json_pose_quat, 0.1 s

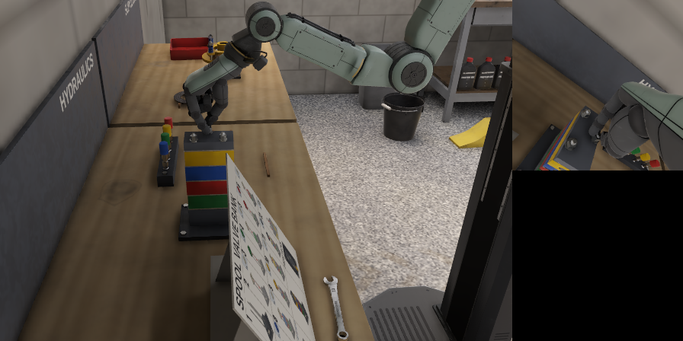R 696 36 256, 2 1 -100, 100 -3 2, 0, tips 1 56 141, 25 57 148, 8 54 76, -13 52 68. Base. Camera 682 1058 733, -8 -86 -50, -100 9 1
{"arm": {"position": [0.696, 0.036, 0.256], "rotation": [0.003, 0.718, 0.696, 0.009], "gripper": 0.000, "thumb": [0.001, 0.056, 0.141], "index": [0.025, 0.057, 0.148], "middle": [0.008, 0.054, 0.076], "ring": [-0.013, 0.052, 0.068]}, "base": [0.000, 0.000, 0.000]}

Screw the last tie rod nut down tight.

{"arm": {"position": [0.691, 0.027, 0.250], "rotation": [0.004, 0.773, 0.634, -0.005], "thumb": [0.022, 0.077, 0.132], "index": [0.030, 0.027, 0.129]}, "base": [0.000, 0.000, -0.001]}
